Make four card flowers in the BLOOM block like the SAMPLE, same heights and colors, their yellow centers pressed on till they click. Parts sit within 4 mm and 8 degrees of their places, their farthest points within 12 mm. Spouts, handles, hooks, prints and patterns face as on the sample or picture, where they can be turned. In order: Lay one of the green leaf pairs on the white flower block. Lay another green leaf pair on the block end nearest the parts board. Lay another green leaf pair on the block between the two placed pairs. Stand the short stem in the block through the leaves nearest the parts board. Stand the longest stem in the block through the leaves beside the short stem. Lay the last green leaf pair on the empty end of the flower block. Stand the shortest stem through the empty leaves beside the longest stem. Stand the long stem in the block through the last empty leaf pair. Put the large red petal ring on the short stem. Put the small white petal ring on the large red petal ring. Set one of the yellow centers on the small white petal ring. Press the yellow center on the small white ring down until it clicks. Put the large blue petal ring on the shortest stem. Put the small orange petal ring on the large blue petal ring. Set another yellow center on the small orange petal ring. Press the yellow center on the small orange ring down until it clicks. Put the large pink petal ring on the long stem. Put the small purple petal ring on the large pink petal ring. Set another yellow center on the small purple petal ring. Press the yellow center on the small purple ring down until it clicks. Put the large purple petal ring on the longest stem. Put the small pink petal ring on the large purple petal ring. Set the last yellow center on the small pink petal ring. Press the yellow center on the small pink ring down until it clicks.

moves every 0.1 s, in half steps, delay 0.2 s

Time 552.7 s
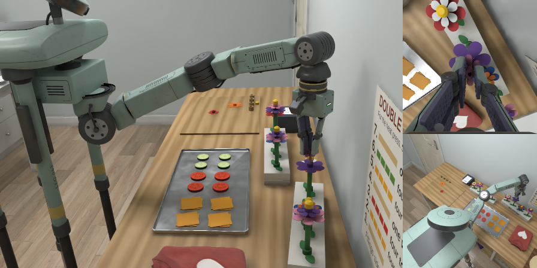C522 R562607477500600499571499429010e499571537

R501510502
R501510502
hold
hold
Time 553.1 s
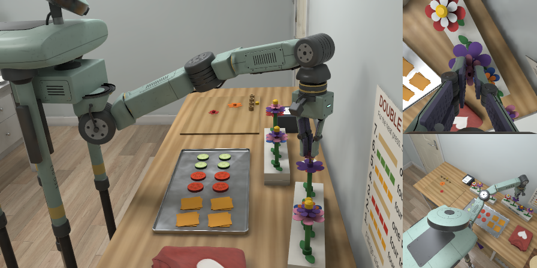C522 R562608477500600499571499429010e499571538

hold
hold
hold
R502510499
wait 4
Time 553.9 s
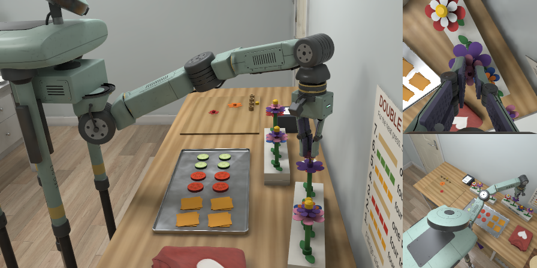C522 R562608477500600499571499429012e499571538

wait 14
R501502502
R501494502
R502492499
R501494497
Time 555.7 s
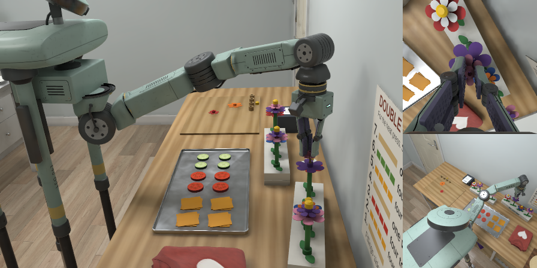C522 R562608477500600499571499429012e499571538

hold
hold
hold
hold
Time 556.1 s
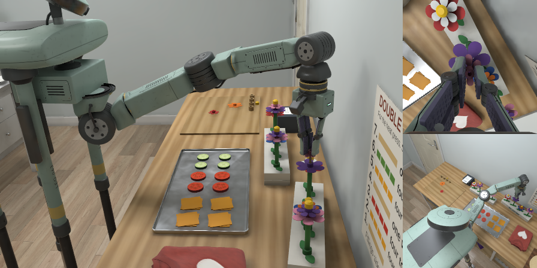C522 R562607477500600499571499429011e499571537

R500504500
R502508499
R502510499
R500508500
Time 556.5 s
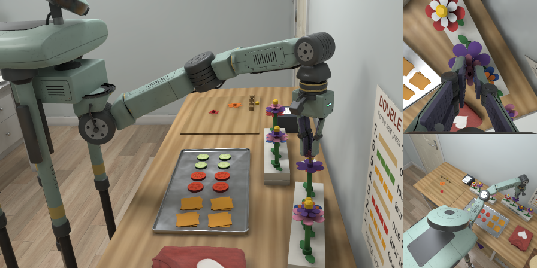C522 R562608477500600499571499429010e499571537

hold
R500508500
hold
hold
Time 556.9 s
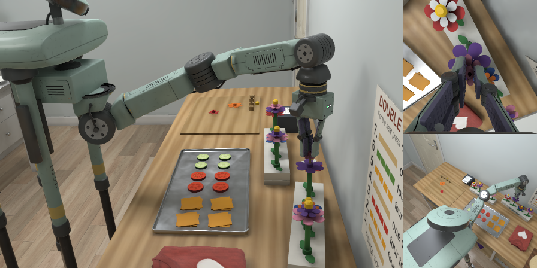C522 R562608477500600499571499429011e499571538

R503506501
hold
hold
R500500500
